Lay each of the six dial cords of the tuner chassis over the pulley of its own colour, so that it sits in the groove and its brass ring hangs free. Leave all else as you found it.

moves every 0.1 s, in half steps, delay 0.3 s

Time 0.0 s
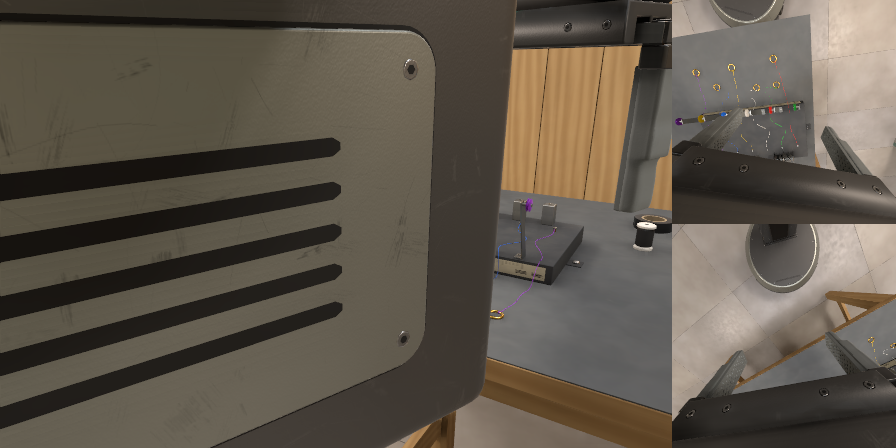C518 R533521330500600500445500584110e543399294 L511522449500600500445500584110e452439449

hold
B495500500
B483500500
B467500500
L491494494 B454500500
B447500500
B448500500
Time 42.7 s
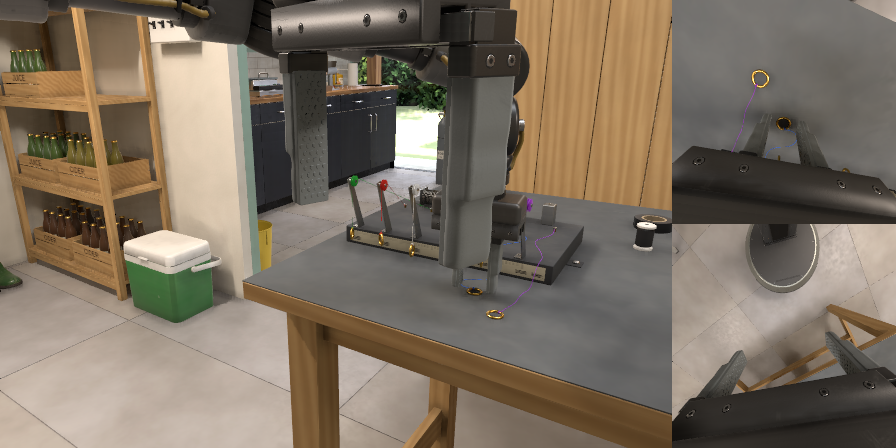C518 R505521312500600500445500584110e516399276 L549577410503600505414500551036e490487398

L500500500500500500479
hold
hold
hold
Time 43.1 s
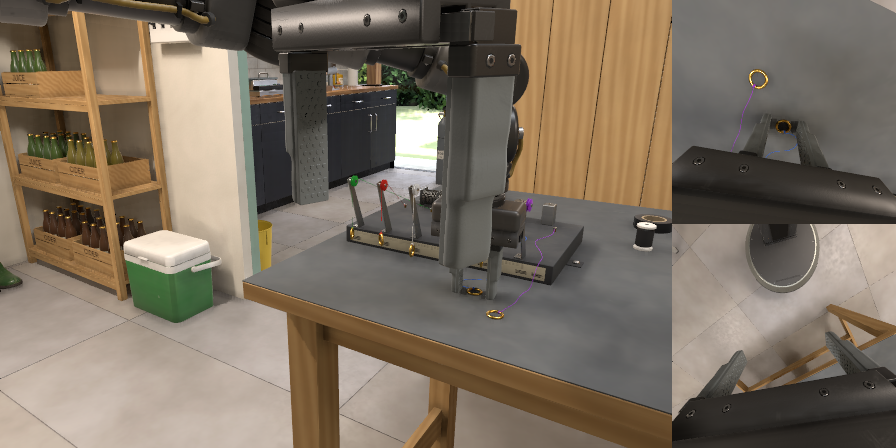C518 R505521312500600500445500584110e516399276 L549578411503600505414500551036e490489397

hold
hold
L500500500
hold
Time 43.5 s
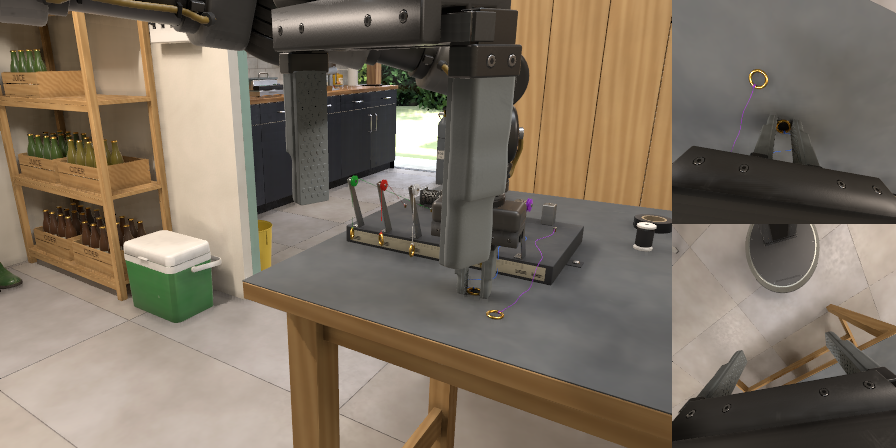C518 R505521312500600500445500584110e516399276 L549578411503600505414500551021e490488397

hold
L500486498
L500466492500502500500
L504438479500510500500e497450513
L505416462500518502500e499436506
L501398455500524502500e495422507
L495392456500524502500e491422508
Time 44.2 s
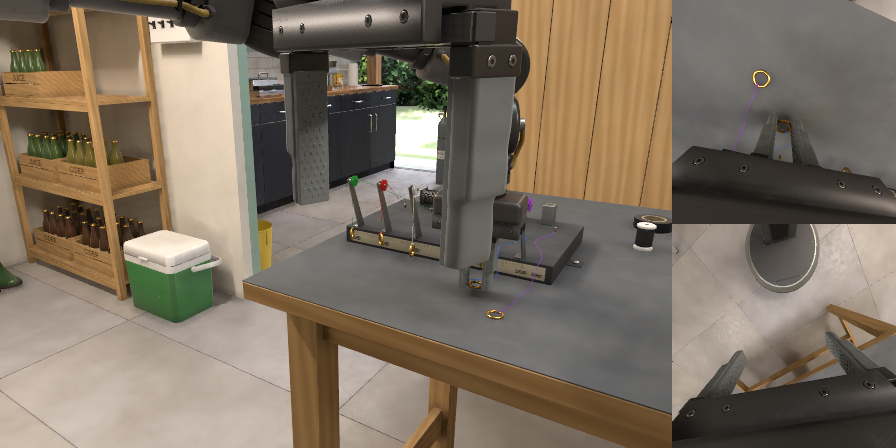C518 R505521312500600500445500584110e516399276 L549573409503600504415500553021e489484399

L491388465500526502500e487406505
L489390476498524502500e484404499
L493390497498522502500e485404489
L498394519500520502500e489418484
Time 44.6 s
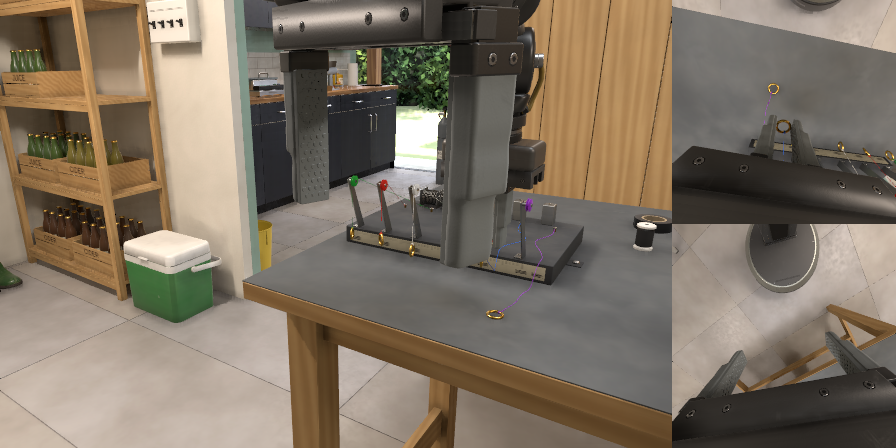C518 R505521312500600500445500584110e516399276 L549555402503600505424499565021e488472401

L488414541500516502500e479430496
L468444555500510500500e466448521
L449476561e448468547
L438496557e443484559
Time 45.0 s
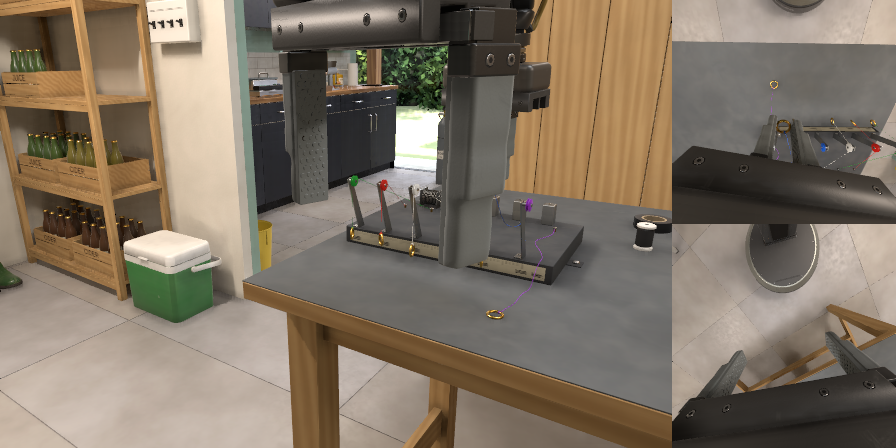C518 R505521312500600500445500584110e516399276 L548533402503600505434499575021e485454399

L435506552
L440506545500500502500
L456506533
L471504520
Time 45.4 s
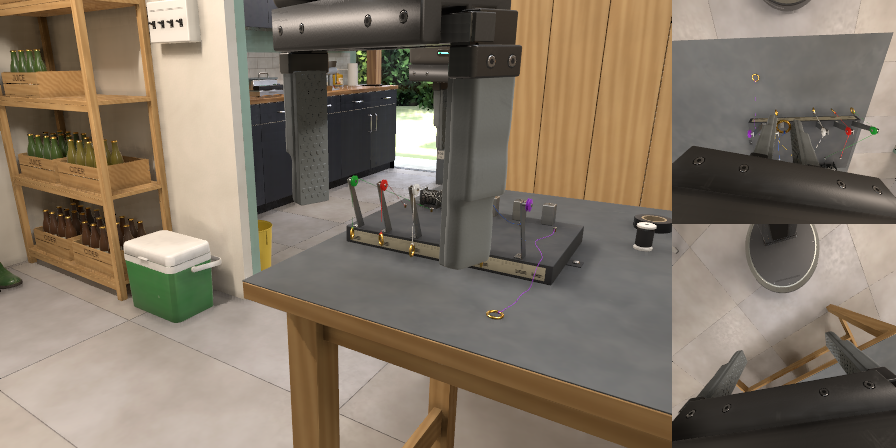C518 R505521312500600500445500584110e516399276 L538529413504600504437499577021e476447407

L486502509
hold
hold
L500500500
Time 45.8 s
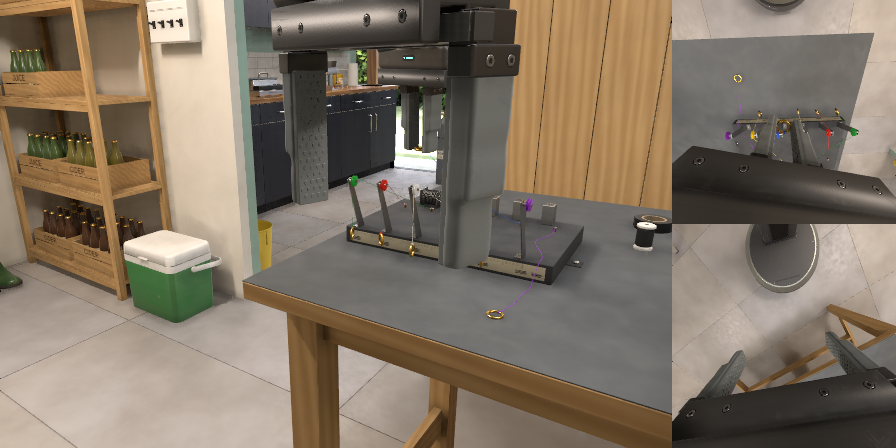C518 R505521312500600500445500584110e516399276 L530530420503600505437498577021e468447415

hold
hold
hold
hold
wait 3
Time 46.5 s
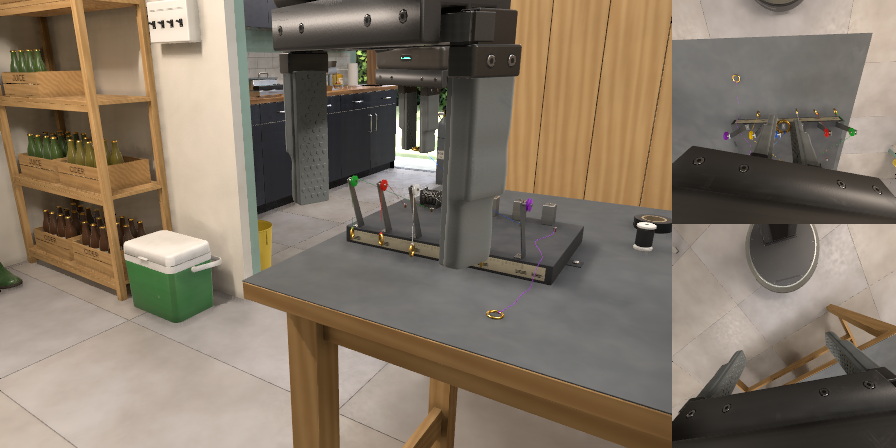C518 R505521312500600500445500584110e516399276 L529530420503600505437498577021e467447415

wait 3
L495508495
L488520490
L483530487
L483532489
L487538486500500498500
L489546486502500498500
L495560485507500494500e500528510
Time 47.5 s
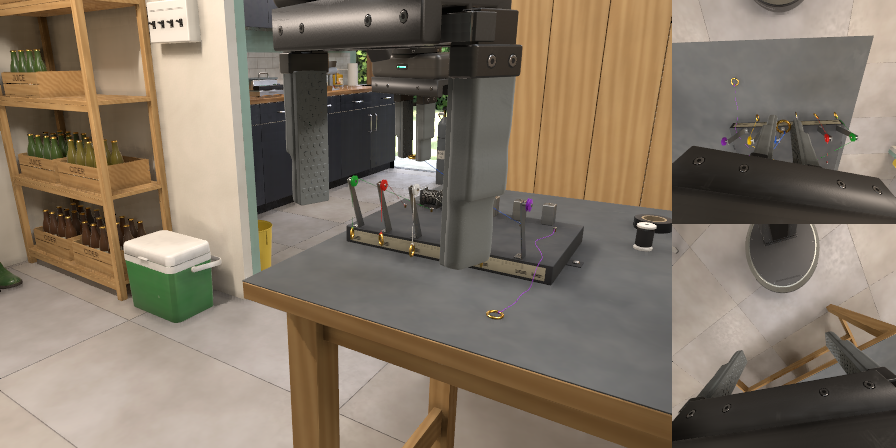C518 R505521312500600500445500584110e516399276 L527533418503600505437498577021e466448417

L503574485511500492500e507536507
L518586490514500489500e518546500
L533590499516500487500e524566499
L544584517518500486500e526578497
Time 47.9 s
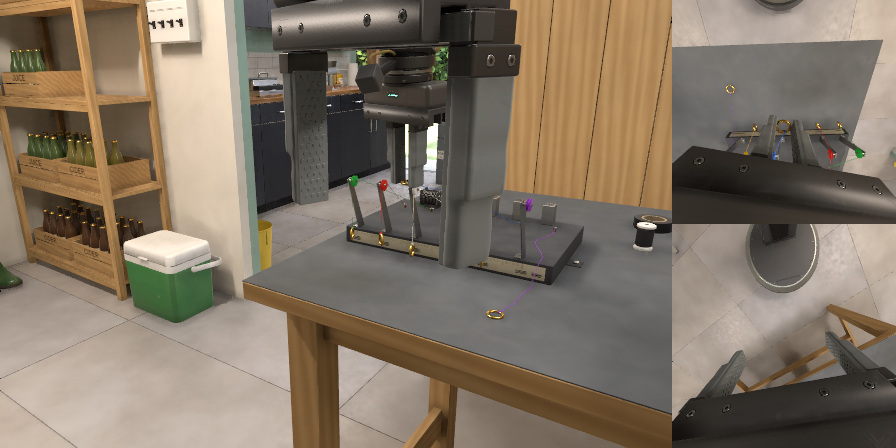C518 R505521312500600500445500584110e516399276 L525542416504600506437498577021e465453419

L548574533516500489500e520586498
L548556545513500491500
L541540549507500494500
L531520543
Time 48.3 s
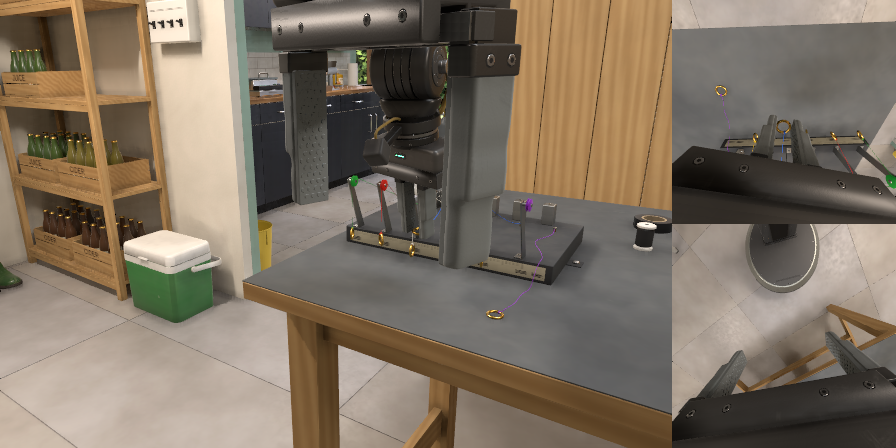C518 R505521312500600500445500584110e516399276 L531559416512598516436495577021e470465419

L520510529
L511502514
hold
L500498502502500500500
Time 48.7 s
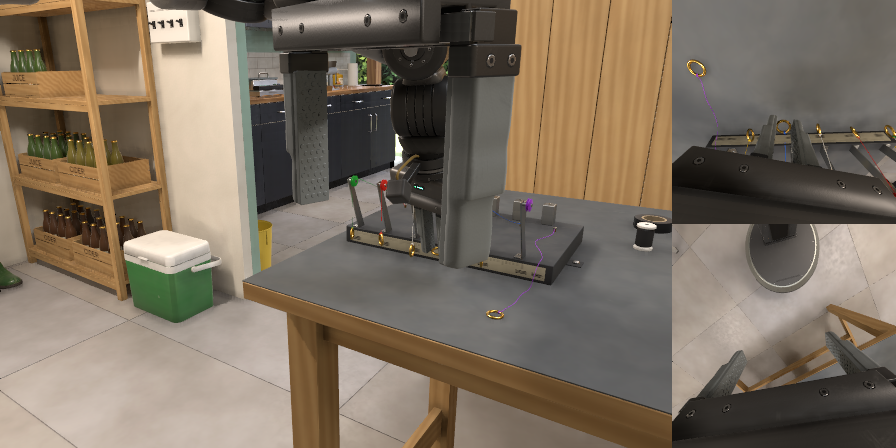C518 R505521312500600500445500584110e516399276 L539569425516596522436493577021e474476417

hold
hold
hold
L500500500500500500515
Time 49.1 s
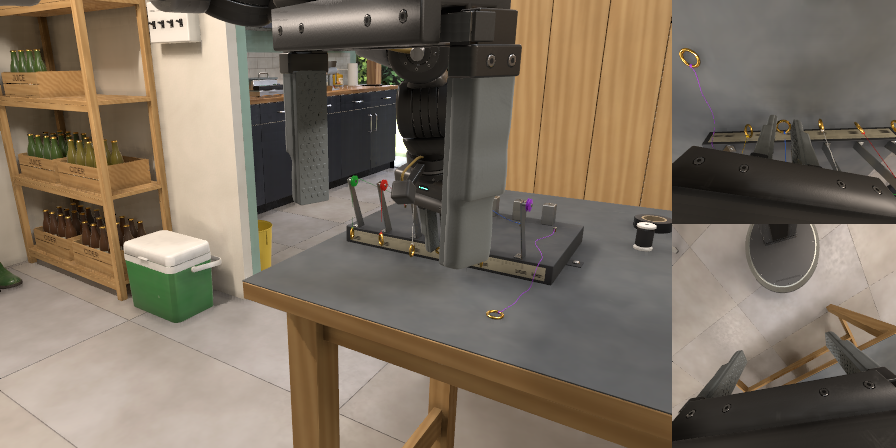C518 R505521312500600500445500584110e516399276 L540569426516596522436493577021e474476417

hold
hold
hold
hold
hold
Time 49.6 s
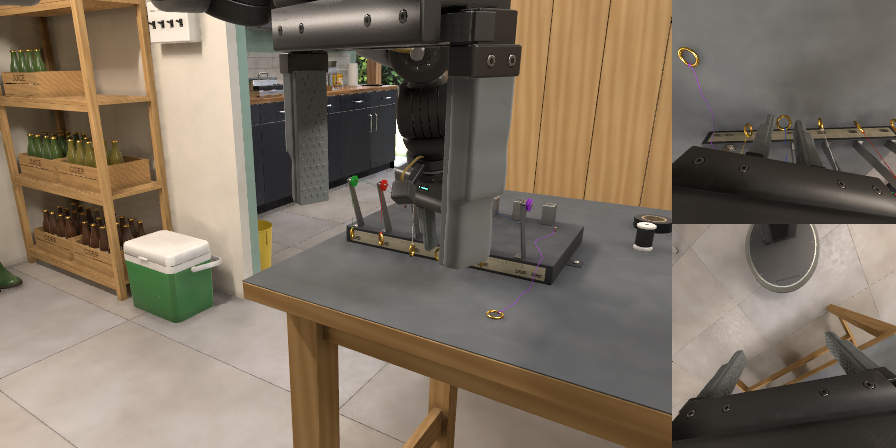C518 R505521312500600500445500584110e516399276 L540569426516596523436493577034e474476416

hold
hold
hold
L490498482495500503500
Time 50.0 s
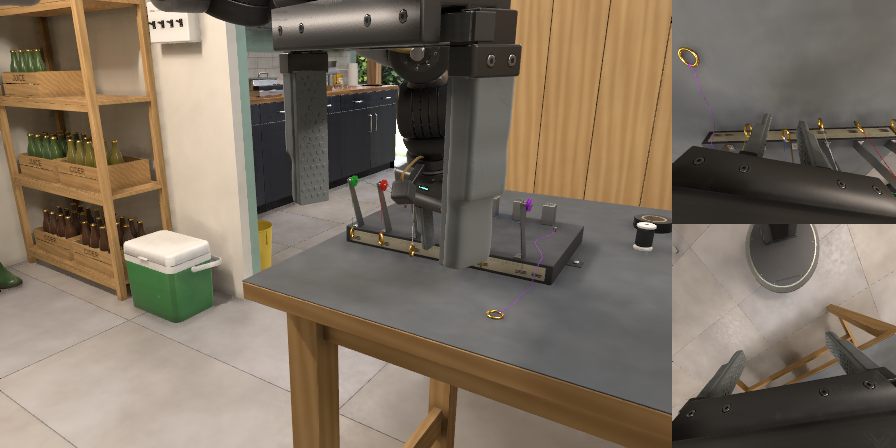C518 R505521312500600500445500584110e516399276 L540569426516596523436493577036e474476416

L484496460489500506500
L498494431484500511500
L520494410480500514500
L538496398480500514500e562504434
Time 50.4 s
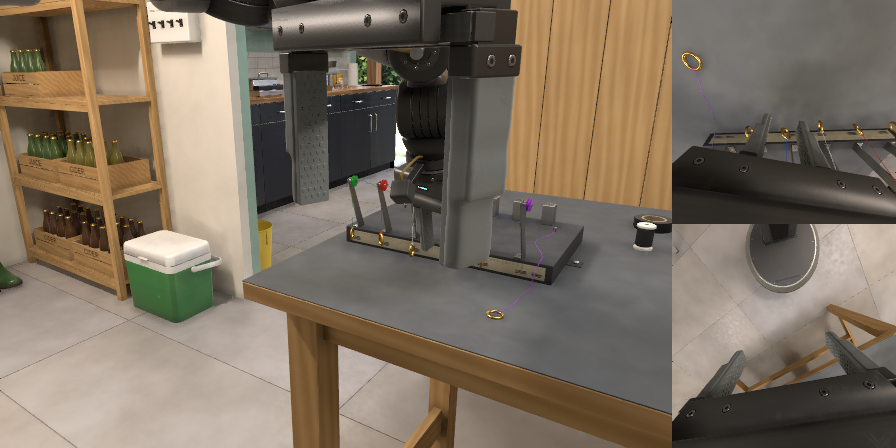C518 R505521312500600500445500584110e516399276 L539569424515597520436493577036e474476417

L542500397480500514500e565506428
L539506410482500514500e562512424
L536514425486500511500
L526522456493500506500
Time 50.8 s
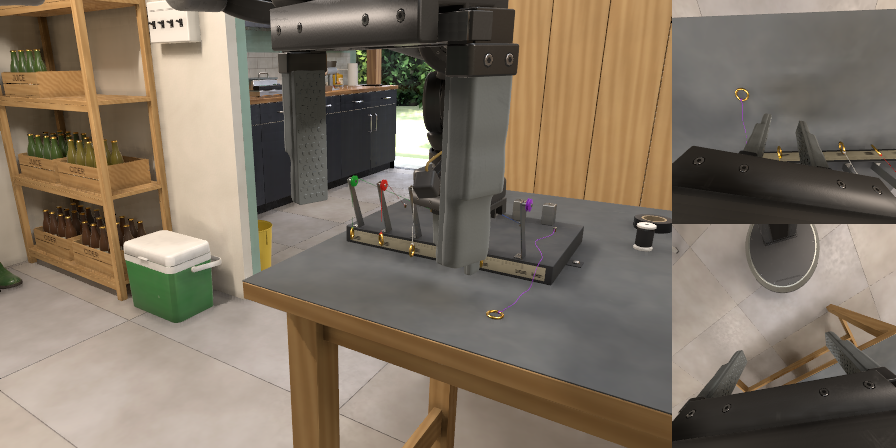C518 R505521312500600500445500584110e516399276 L543568407506599508437498577036e481476410

L518524476
L509518492
hold
hold
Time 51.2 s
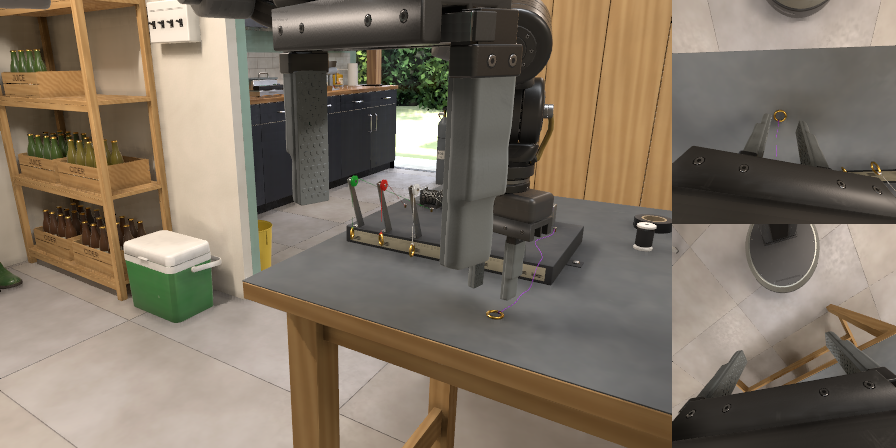C518 R505521312500600500445500584110e516399276 L549571394500600500437500577036e492480396

hold
hold
hold
hold
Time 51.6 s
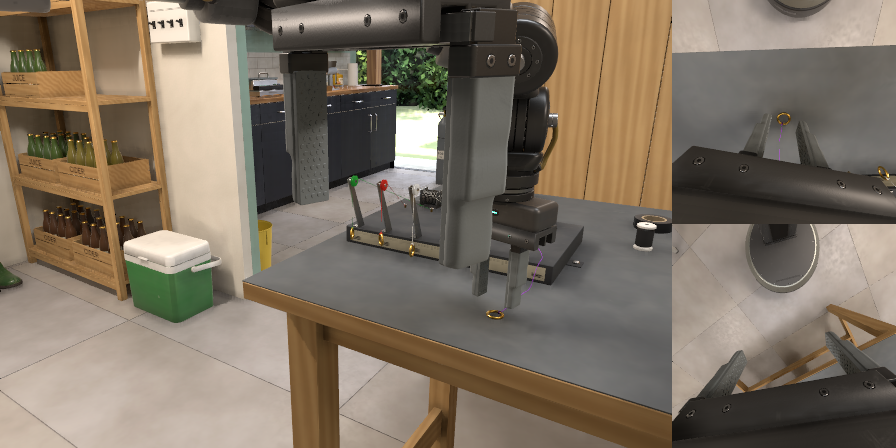C518 R505521312500600500445500584110e516399276 L550572394500600500437500577036e493482394

hold
hold
L500500500
hold
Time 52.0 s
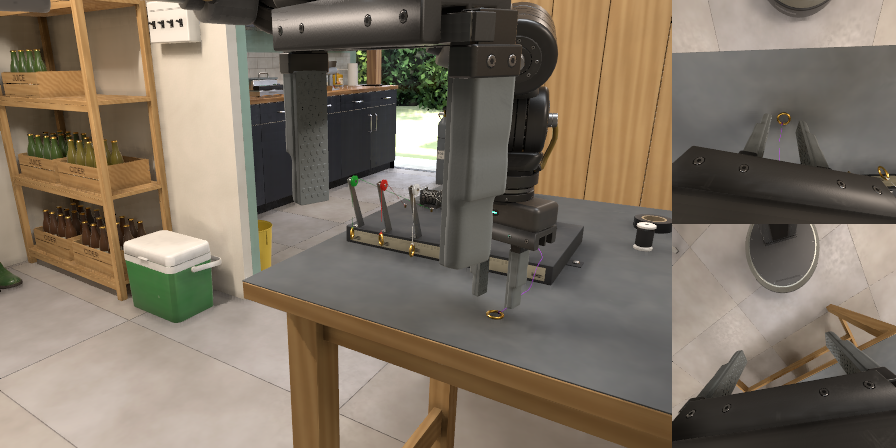C518 R505521312500600500445500584110e516399276 L550572394500600500437500577036e493482394

hold
hold
hold
hold
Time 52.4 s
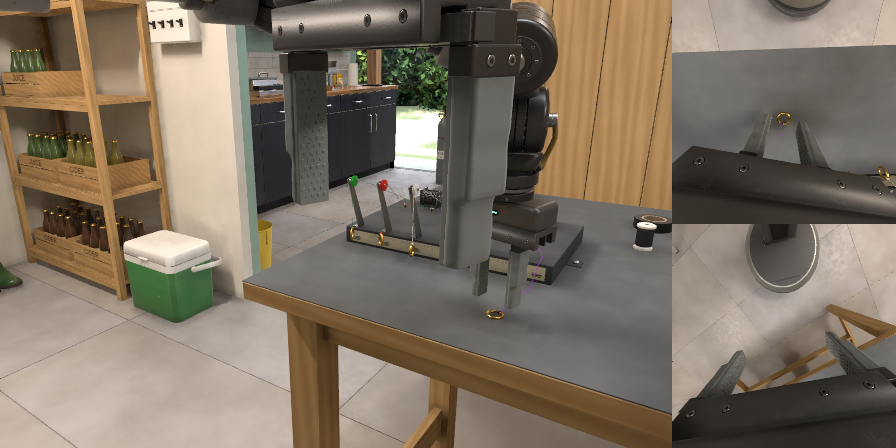C518 R505521312500600500445500584110e516399276 L550572394500600500437500577036e493482394

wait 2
L500514500
L498528500
L498532500
L500524500
